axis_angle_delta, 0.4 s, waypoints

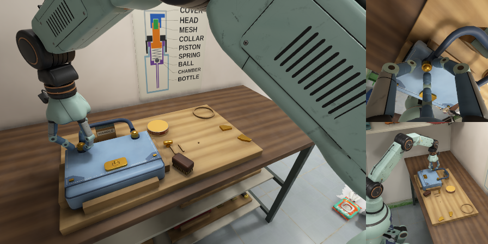R 491 338 112, 0 0 -100, 10 -99 0, 27, tips 0 -22 146, 19 10 146, -19 11 146. Base. Camera 12 278 462, 73 -40 -56, -45 -89 4

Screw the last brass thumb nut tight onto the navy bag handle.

position: -0.1 0.0 0.1; rotation: 0.00 0.01 1.00 54.6; gripper: 2.8; thumb: 0.0 0.0 0.0; index: -0.1 0.0 0.0; middle: -0.1 0.0 0.0
